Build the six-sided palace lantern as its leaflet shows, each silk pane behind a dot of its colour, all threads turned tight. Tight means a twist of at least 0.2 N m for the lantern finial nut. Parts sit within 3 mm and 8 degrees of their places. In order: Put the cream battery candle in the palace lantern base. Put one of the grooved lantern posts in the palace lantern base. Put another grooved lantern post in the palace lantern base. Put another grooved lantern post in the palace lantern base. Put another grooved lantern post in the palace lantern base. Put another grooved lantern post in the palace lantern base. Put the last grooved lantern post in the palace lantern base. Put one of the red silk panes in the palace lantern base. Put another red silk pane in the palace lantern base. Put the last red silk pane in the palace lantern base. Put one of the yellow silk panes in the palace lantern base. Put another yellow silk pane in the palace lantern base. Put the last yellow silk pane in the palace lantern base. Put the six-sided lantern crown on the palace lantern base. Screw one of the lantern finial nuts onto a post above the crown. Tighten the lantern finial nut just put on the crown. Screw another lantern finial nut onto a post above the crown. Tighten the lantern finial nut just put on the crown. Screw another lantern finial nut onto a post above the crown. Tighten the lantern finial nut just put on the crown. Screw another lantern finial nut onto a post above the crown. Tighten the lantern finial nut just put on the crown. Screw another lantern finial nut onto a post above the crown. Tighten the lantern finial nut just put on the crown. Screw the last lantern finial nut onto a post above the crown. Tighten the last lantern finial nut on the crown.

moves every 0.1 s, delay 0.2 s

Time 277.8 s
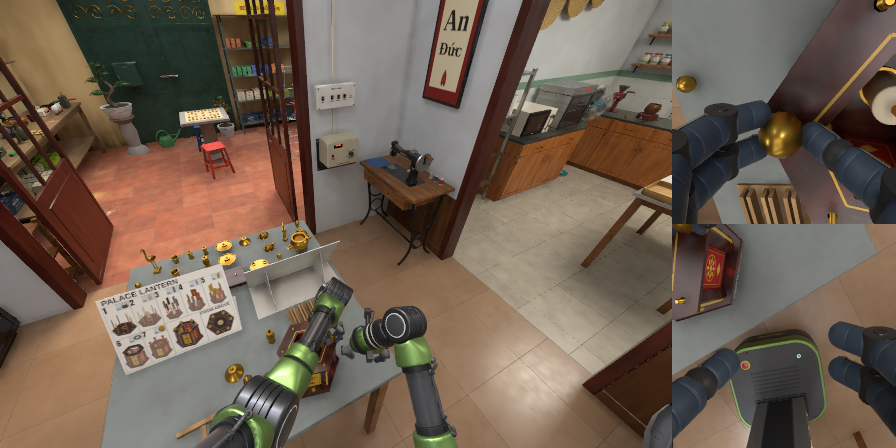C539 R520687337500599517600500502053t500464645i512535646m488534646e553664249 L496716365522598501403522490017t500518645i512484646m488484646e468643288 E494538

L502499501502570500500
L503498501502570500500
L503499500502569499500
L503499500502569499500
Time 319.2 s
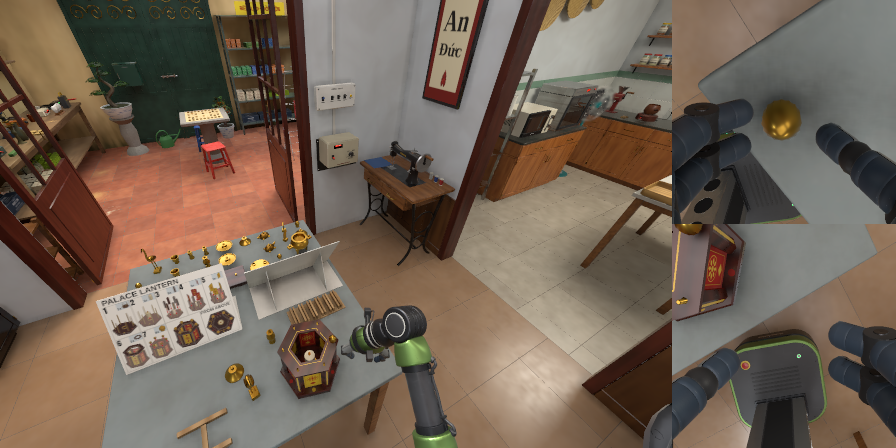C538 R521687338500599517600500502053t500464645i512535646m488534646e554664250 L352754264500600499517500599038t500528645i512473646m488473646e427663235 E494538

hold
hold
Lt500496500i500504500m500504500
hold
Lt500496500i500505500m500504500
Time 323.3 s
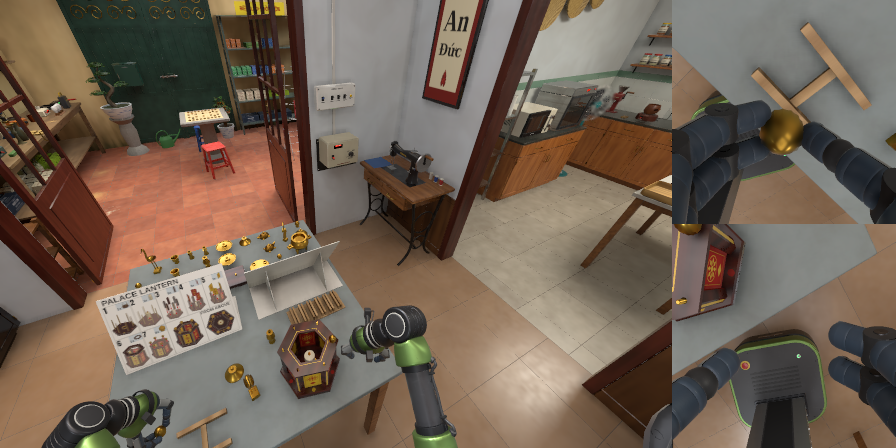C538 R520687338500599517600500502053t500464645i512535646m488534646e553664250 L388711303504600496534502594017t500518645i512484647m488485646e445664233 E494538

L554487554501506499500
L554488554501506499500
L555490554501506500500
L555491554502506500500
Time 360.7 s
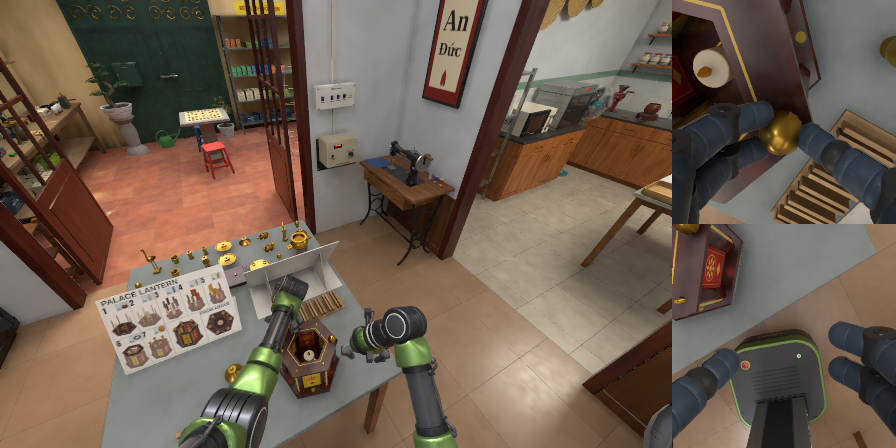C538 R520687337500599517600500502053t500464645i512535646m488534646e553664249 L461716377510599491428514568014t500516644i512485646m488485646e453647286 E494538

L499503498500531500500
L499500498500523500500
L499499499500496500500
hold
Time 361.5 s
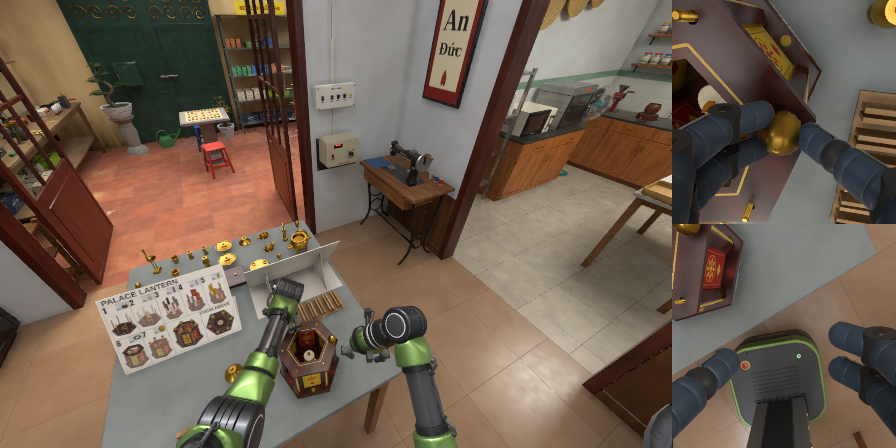C538 R520687337500599517600500502053t500464645i512535646m488534646e553664249 L461716377506599488455514588014t500516644i512486646m488485646e452649284 E494538

Lt500493498i500507498m500507498
Lt500501500i500499500m500499500
Lt500502500i500498500m500498500
Lt500503500i500497500m500498500
Lt500504500i500497500m500497500
L500499499t500510500i500489499m500491499
Lt500507501m500490499
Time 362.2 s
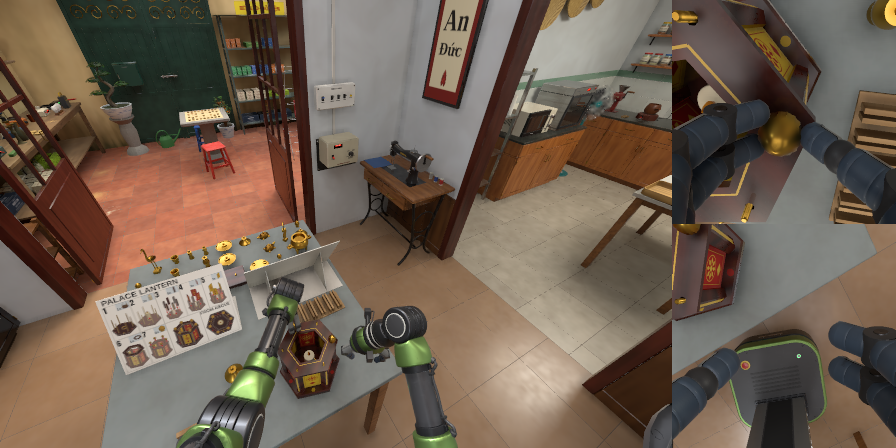C538 R520687337500599517600500502053t500464645i512535646m488534646e553664249 L461716377506599487455514588020t500519644i512482647m488481647e452649284 E494538

Lt500505501i500493500m500494500
Li500498500m500498500
hold
L500498499t500501500m500501500
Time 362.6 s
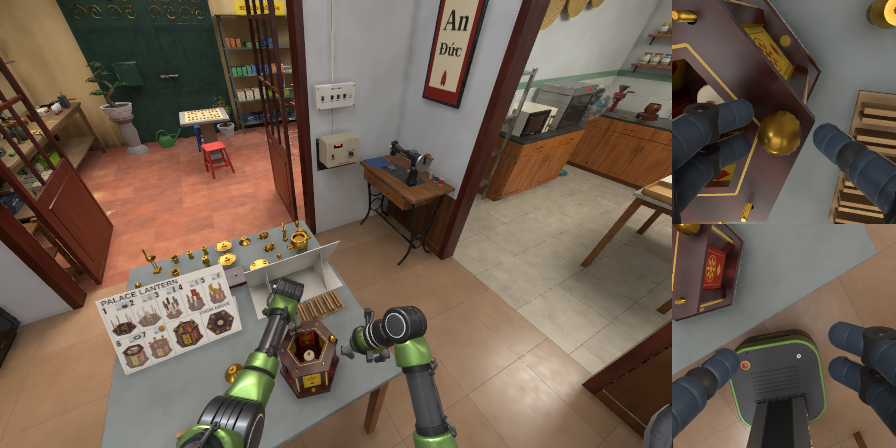C539 R520687337500599517600500502053t500464645i512535646m488534646e553664249 L461716377506599487455514588037t500527645i512473646m488472646e452649283 E494538

L500496499
L500487499
L499478498500499499500
L495470495500494498500
L488468490501486495500
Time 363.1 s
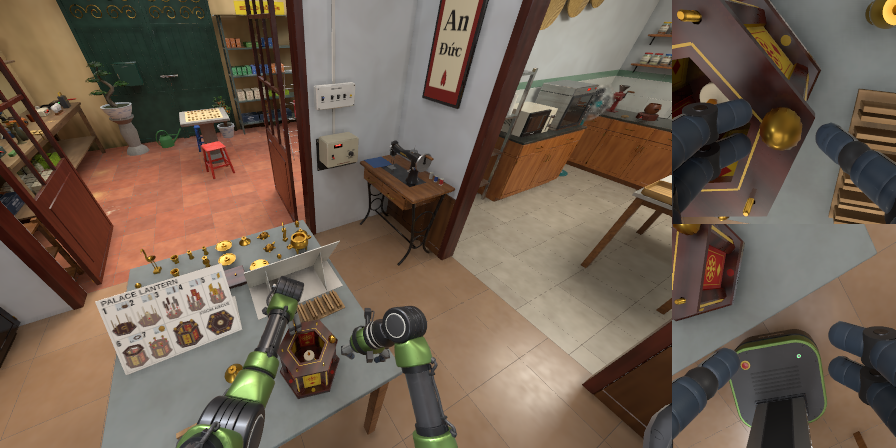C539 R520687337500599517600500502053t500464645i512535646m488534646e553664249 L461713377506599488455514588038t500528645i512473646m488473646e452649283 E494538

L478475483502472491500
L468485476502460486500
L460493470503449483500
L456497467504443481500
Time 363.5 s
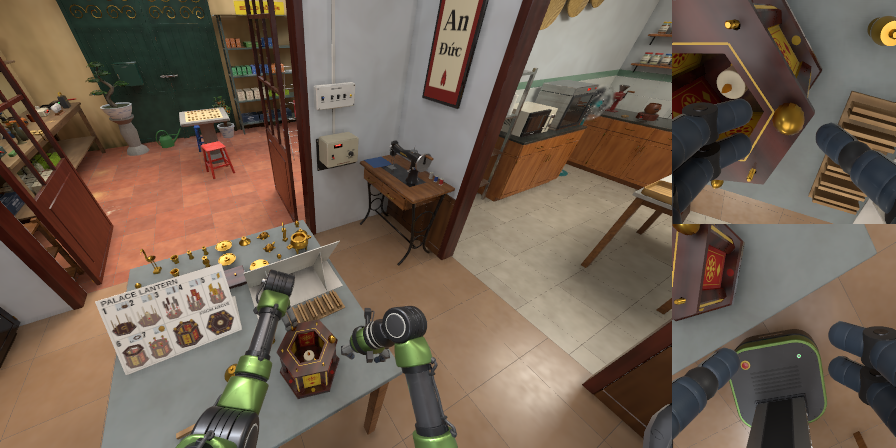C539 R520687337500599517600500502053t500464645i512535646m488534646e553664249 L455703373518598493434517573038t500528645i512473646m488473646e448653278 E494538

L455500465504440481500
L456503464504440481500
L457506464504439481500
L458508464503439481500
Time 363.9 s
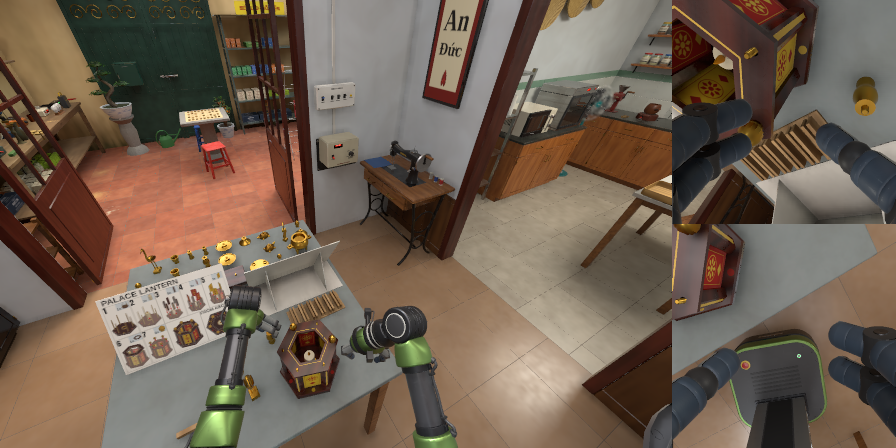C538 R520687337500599517600500502053t500464645i512535646m488534646e553664249 L442703363536592515408532524038t500528645i512473646m488473646e443658267 E494538

L459509464503439481500
L460509464502439481500
L460510465501439481500
L461510465501438480500
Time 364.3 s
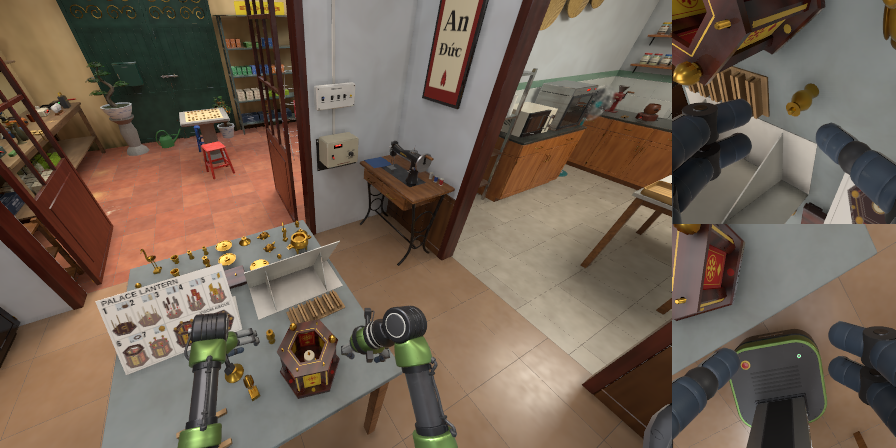C538 R520687337500599517600500502053t500464645i512535646m488534646e553664249 L428706352533582546425553461038t500528645i512473646m488473646e441662251 E494538

L461510465501438480500
L462510466500439480500
L462510466500439480500
L462510467500439480500
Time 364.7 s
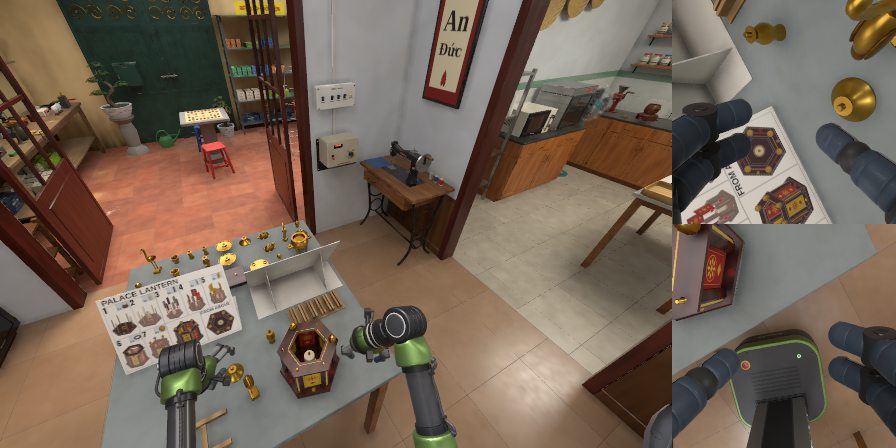C538 R520687337500599517600500502053t500464645i512535646m488534646e553664250 L413709341510576565485565426038t500528645i512473646m488473646e442664239 E494538

L462510466500439479500
L462509467500439479500
L461509467500439479500
L461509467500439479500
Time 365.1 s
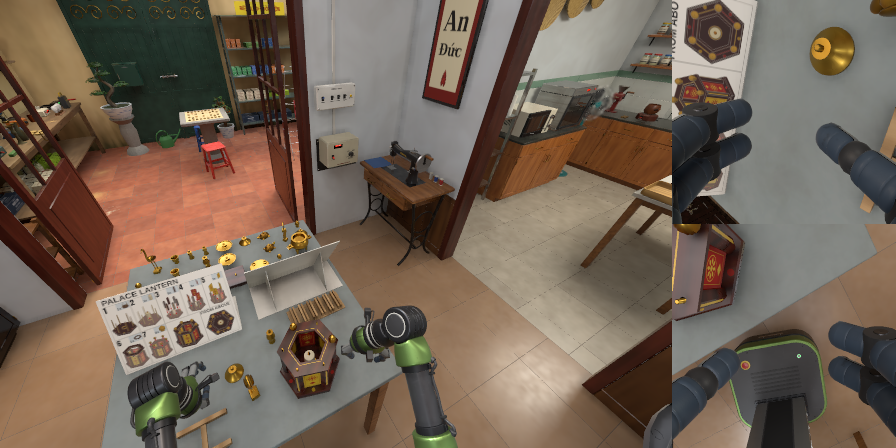C538 R520687337500599517600500502053t500464645i512535646m488534646e553664250 L399713329481577561553560441038t500528645i512473646m488473646e445664232 E494538

L461509467500439478500
L462509468500439478500
L461509468500439478500
L461509468500439478500
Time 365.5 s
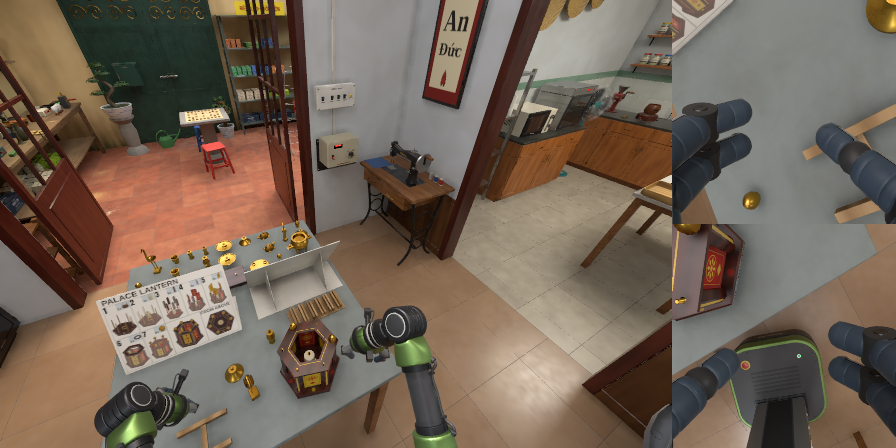C538 R520687338500599517600500502053t500464645i512535646m488534646e553664250 L383717316463586536593537505038t500528645i512473646m488473646e446664231 E494538

L461508467501440478500
L460508467501440479500
L461509466501440479500
L461510467501441479500
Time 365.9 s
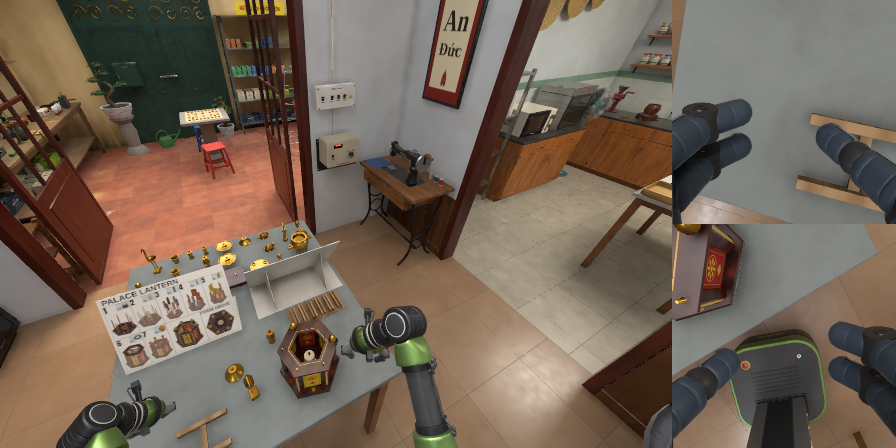C538 R520687338500599517600500502053t500464645i512535646m488534646e553664250 L369720304471595511571514569038t500528645i512473646m488473646e442664234 E494538

L465513470502447481500
L469517474502454484500
L477525480502464488500
L483532485501474491500
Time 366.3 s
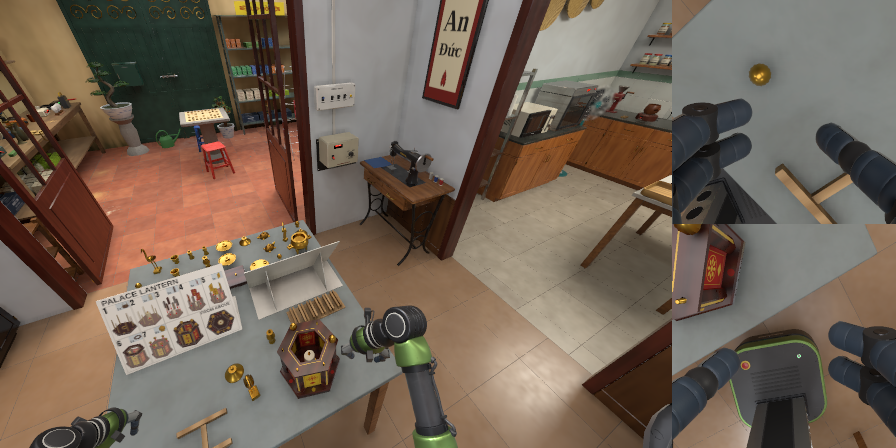C538 R520687338500599517600500502053t500464645i512535646m488534646e553664250 L357725294492600500515501599038t500528645i512473646m488473646e436664237 E494538

L491536491501485495500
L496535495
L500532498
L501527499
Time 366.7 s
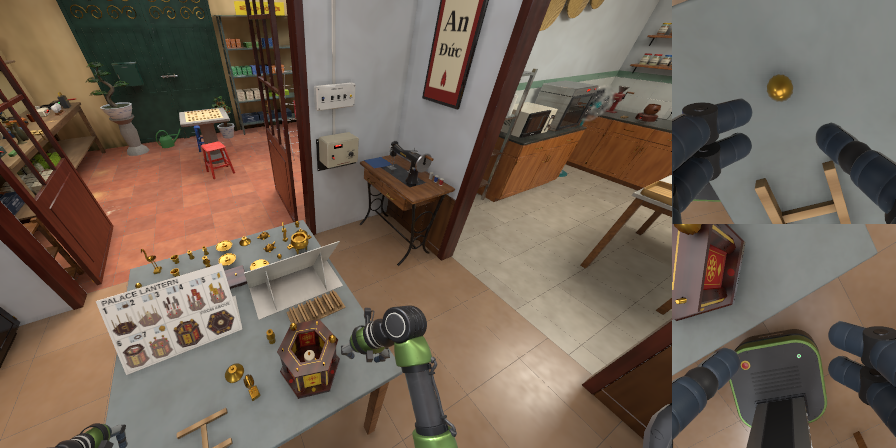C538 R521687338500599517600500502053t500464645i512535646m488534646e554664250 L353737290501600500492500600038t500528645i512473646m488473646e431663239 E494538

L501518499
hold
hold
hold
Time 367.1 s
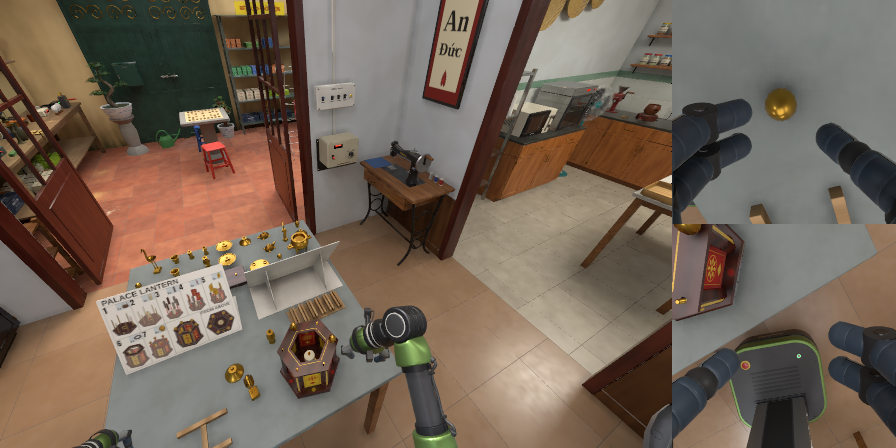C538 R520687338500599517600500502053t500464645i512535646m488534646e553664250 L353744290500600500491500600038t500528645i512473646m488473646e430663239 E494538

hold
hold
hold
L502499500
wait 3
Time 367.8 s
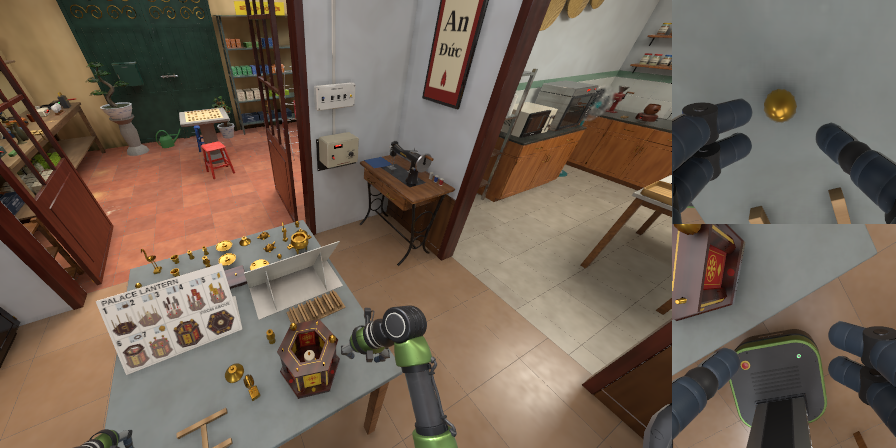C538 R520687338500599517600500502053t500464645i512535646m488534646e553664250 L353744290500600500492500600038t500528645i512473646m488473646e430663239 E494538

L502507499499499500500
L502516498
L502522498
L501523498
L500521499
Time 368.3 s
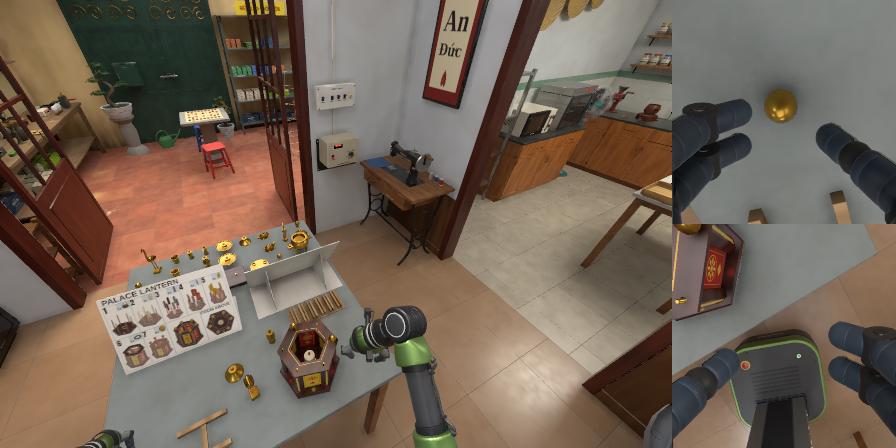C538 R520687338500599517600500502053t500464645i512535646m488534646e553664250 L353747290500600500491500600038t500528645i512473646m488473646e429663240 E494538

L501518499
L501511499
hold
hold
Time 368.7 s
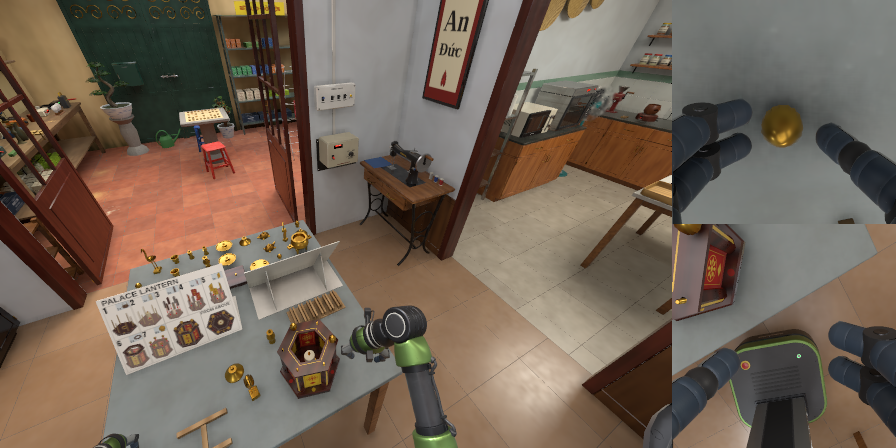C538 R521687338500599517600500502053t500464645i512535646m488534646e554664250 L353755290500600499491501600038t500528645i512473646m488473646e426662241 E494538

hold
Lt500496500i500503500m500504500
Lt500495500i500504500m500505500
Lt500495500
Lt500495500i500504500m500505500
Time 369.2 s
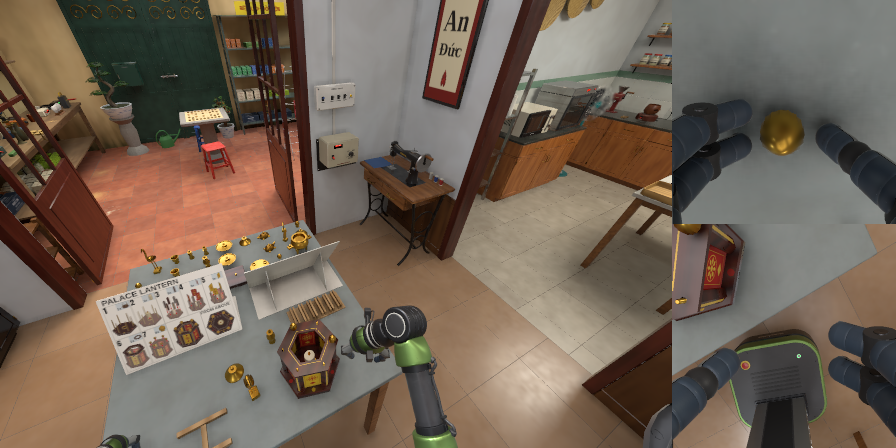C538 R520687338500599517600500502053t500464645i512535646m488534646e553664250 L353756290500600499491501600037t500527645i512473646m488474646e426662241 E494538

Lt500495500i500504500m500505500
Lt500495500i500504500m500505500
Lt500495500i500504500m500505500
Lt500495500i500504500m500505500
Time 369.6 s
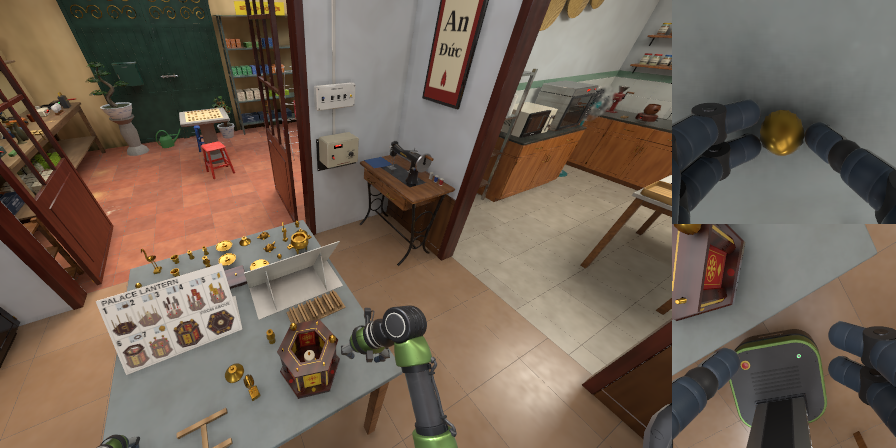C538 R520687338500599517600500502053t500464645i512535646m488534646e553664250 L353756290500600499491501600025t500521645i512478646m488480646e426662241 E494538

Lt500501500i500504501m500499500
L501500499t500498499i500500501m500502499
Lt500495498i500502499m500504498
Lt500492497i500503498m500506498
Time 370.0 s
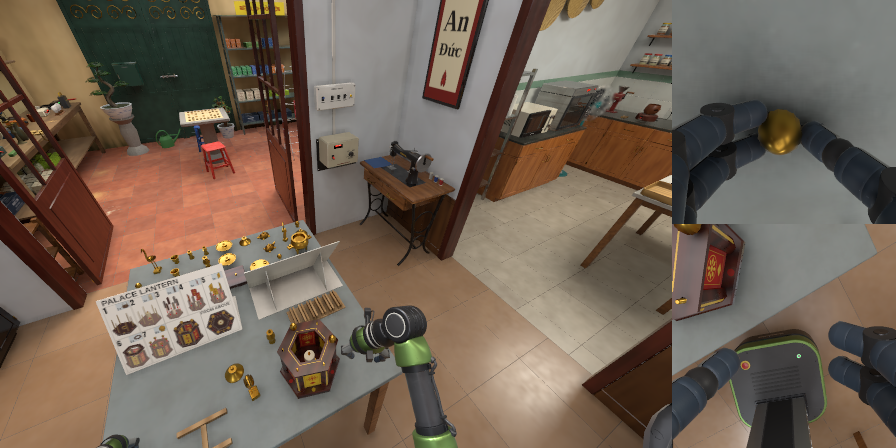C538 R520687338500599517600500502053t500464645i512535646m488534646e553664250 L353756290500600499491501600020t500519646i512482647m488482647e426662241 E494538

Lt500493498
hold
Li500504499
hold
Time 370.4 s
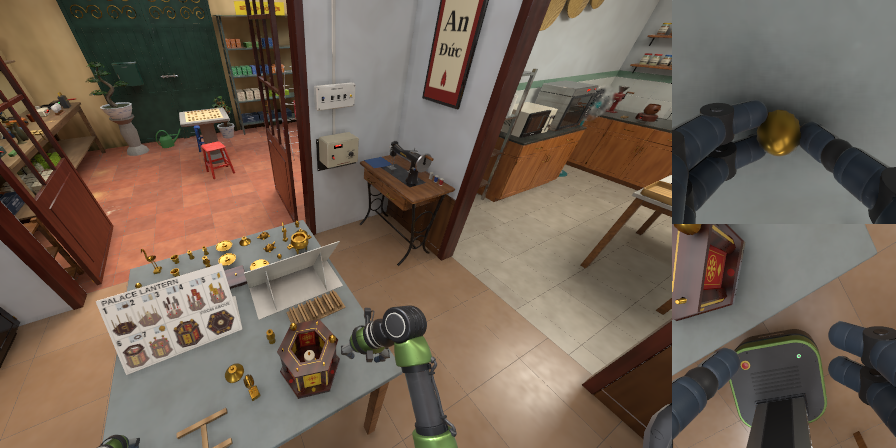C538 R520687338500599517600500502053t500464645i512535646m488534646e553664250 L353756290500600499491501600018t500517645i512481646m488483646e426662241 E494538

hold
L501489499
L501478499
L501463499
L501453499
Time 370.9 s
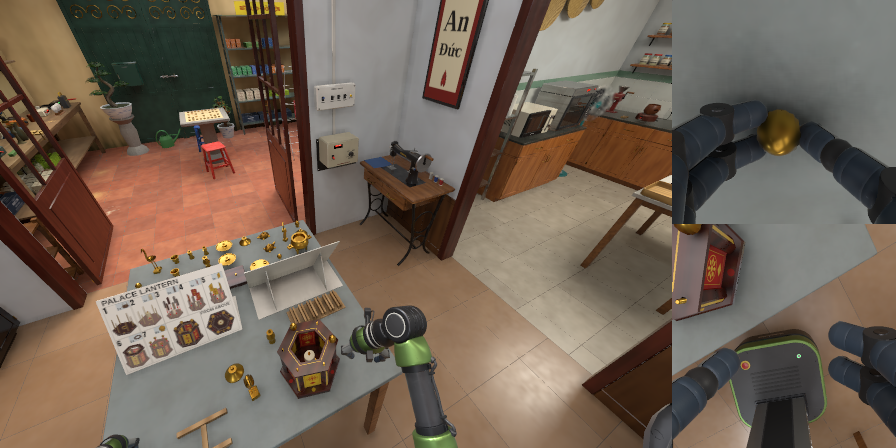C538 R521687337500599517600500502053t500464645i512535646m488534646e554664250 L353755290500600499491501600018t500517645i512482646m488483646e426662241 E494538

L501444499i500505498
L501439499t500493498i500506498m500507498
L501437499t500492497
L501439499
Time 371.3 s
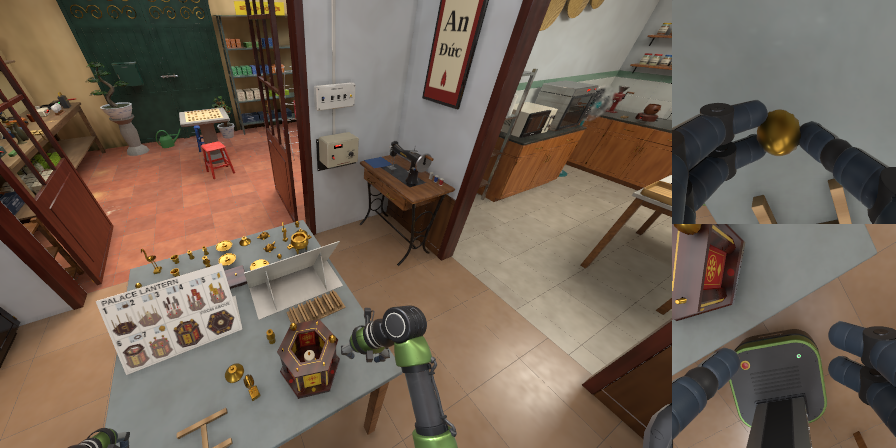C538 R520687338500599517600500502053t500464645i512535646m488534646e553664250 L353738290500600500491500600017t500517645i512482646m488483646e432663238 E494538

L501449499
L501462499
L501478499
hold
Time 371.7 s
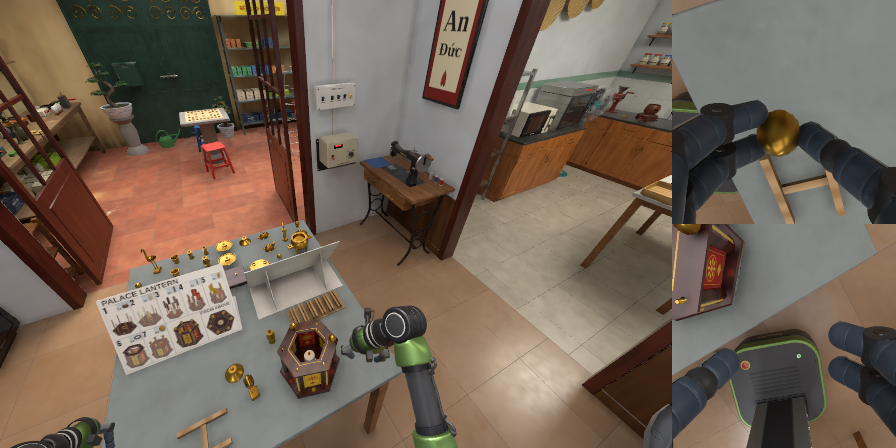C538 R520687338500599517600500502053t500464645i512535646m488534646e553664250 L353719290500600500491500600017t500516645i512482646m488483646e434664237 E494538

hold
hold
hold
B504499500
B513495500
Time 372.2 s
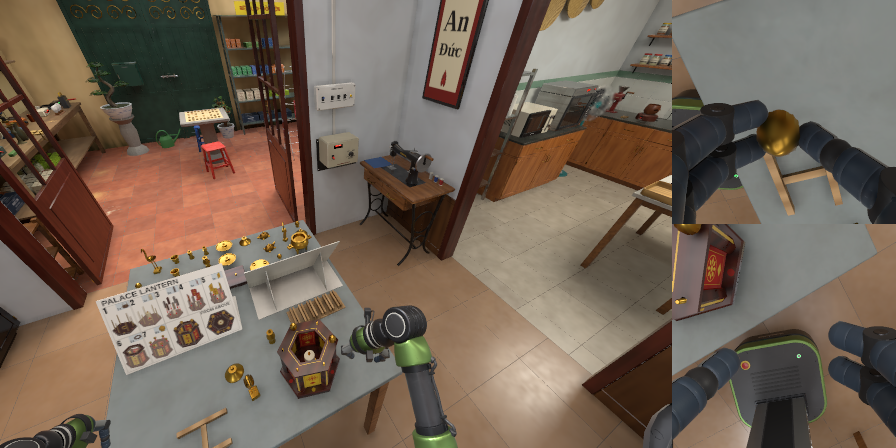C538 R520687338500599517600500502053t500464645i512535646m488534646e553664250 L353715290500600499491501600017t500516645i512482646m488483646e434664237 E494538

B522491500
B524491500
B516494500
hold
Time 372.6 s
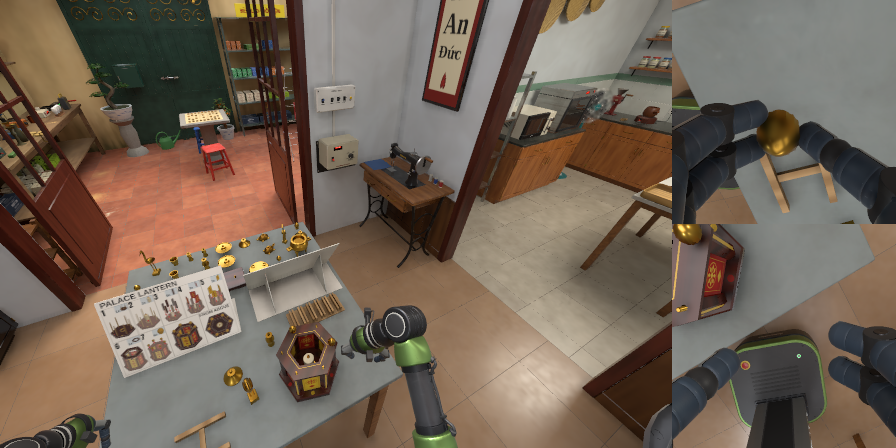C538 R521687339500598517600500502053t500464645i512535646m488534646e554664253 L354715291500600500491500600017t500516645i512482646m488483646e435664241 E494538

hold
hold
hold
hold
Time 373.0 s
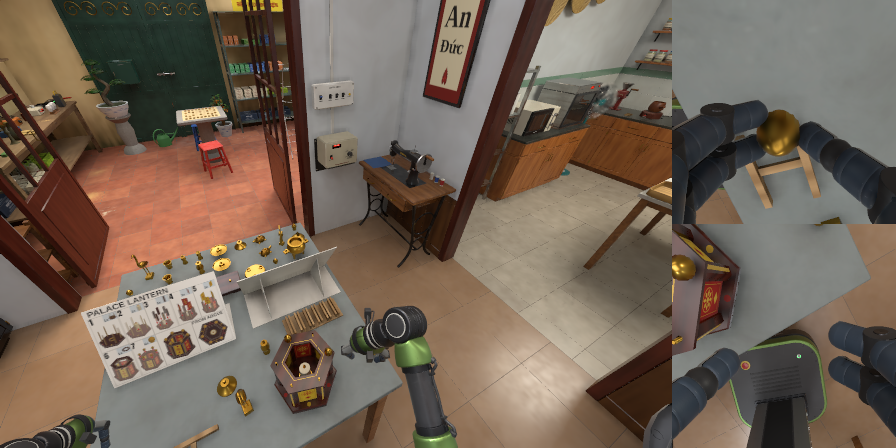C539 R520687336500599517600500502053t500464645i512535646m488534646e553664247 L353715288500600499491501600017t500516645i512482646m488483646e434664235 E494538

hold
hold
hold
hold
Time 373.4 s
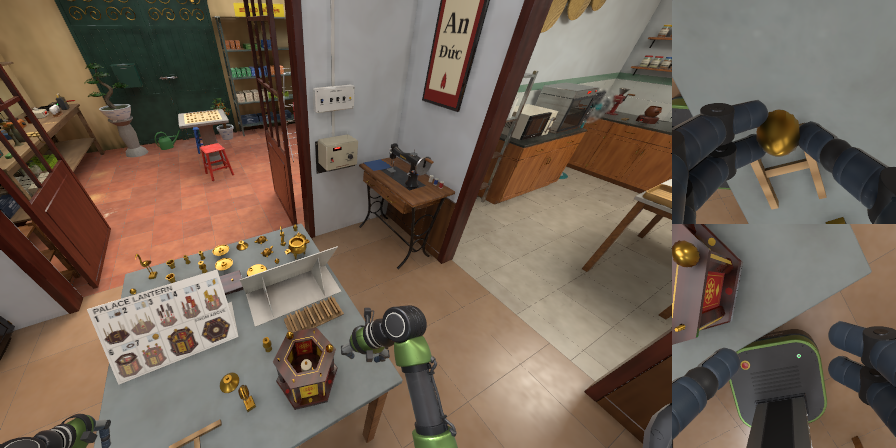C538 R521687338500599517600500502053t500464645i512535646m488534646e554664251 L354715290500600500491500600017t500516645i512482646m488483646e434664239 E494538

Lt500496499i500504498m500506498
hold
hold
L511498508500502500500i500504499m500505499
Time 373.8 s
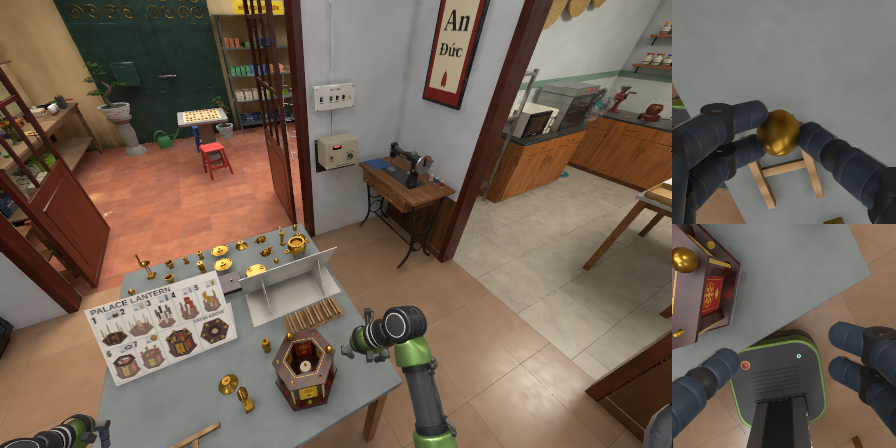C538 R520687337500599517600500502053t500464645i512535646m488534646e553664249 L353715289500600499491501600017t500516645i512482646m488483646e434664237 E494538

L523495516500505500500
L540492526499508499500
L552490532499510499500
L561489537499511498500t500494498i500505499m500506498
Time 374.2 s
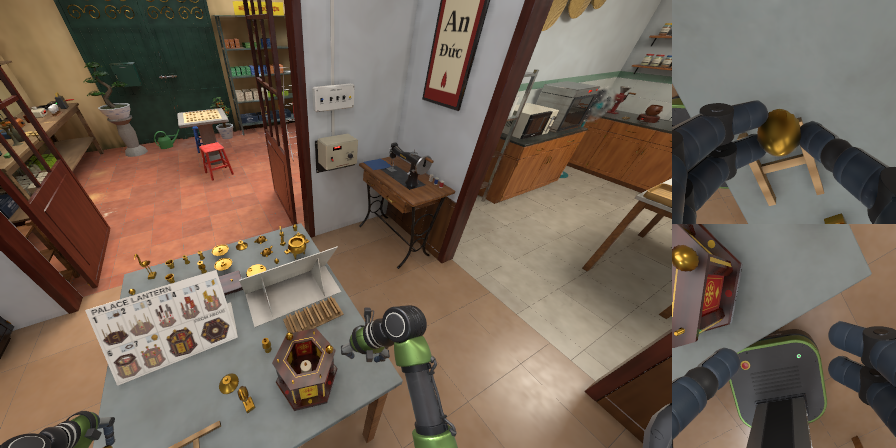C538 R521687338500599517600500502053t500464645i512535646m488534646e554664250 L356715292500600499493501600018t500517645i512482646m488483647e436664237 E494538

L564489539500512498500t500493498m500507498
L565489540500513498500t500492497i500506498
L565489541500513498500
L565489541500513498500
